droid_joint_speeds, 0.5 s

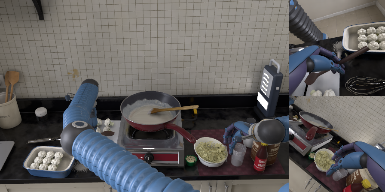R joints 88 30 -91 133 -144 82 -76, 540 90 193, 17 29 -94, 97 12 21, 35, tips 15 17 144, 23 66 142, 6 67 142, -11 67 137. L joints 92 51 -106 52 96 -104 -146, 775 730 79, 11 40 -91, 85 43 30, 0, tips 14 -36 145, 23 -47 142, 6 -43 142, -11 -50 137. Torso joints 432. Camera -429 408 1049, 85 1 -53, 0 -100 -3

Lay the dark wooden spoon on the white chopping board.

[0.00, 0.00, 0.00, 0.00, 0.00, 0.00, 0.00, 0.70, 0.000, 0.000, 0.000, 0.000, 0.000, 0.000, 0.000, 0.000, 0.000, 0.000, 0.000, 0.000, -0.11, -0.02, 0.06, -0.05, 0.04, 0.09, -0.04, 1.00, 0.000, 0.000, 0.000, 0.000, 0.000, 0.000, 0.000, 0.000, 0.000, 0.000, 0.000, 0.000, 0.000]
